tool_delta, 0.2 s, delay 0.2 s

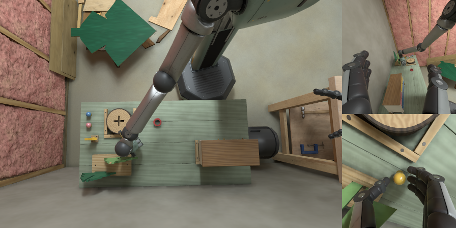R -214 1153 -63, 0 100 -1, 82 1 58, 39, tips 0 -30 145, 23 27 147, 0 27 147, -23 27 147. L 506 632 73, -99 7 -13, -10 32 94, 126, tips 0 76 145, 23 -74 147, 0 -74 147, -23 -74 147. Base. Camera 1190, 0 99 10, 100 0 0

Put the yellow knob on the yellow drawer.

R500500505500500500472t500509500i500490500m500490500r500490500 L500500500 B500500500
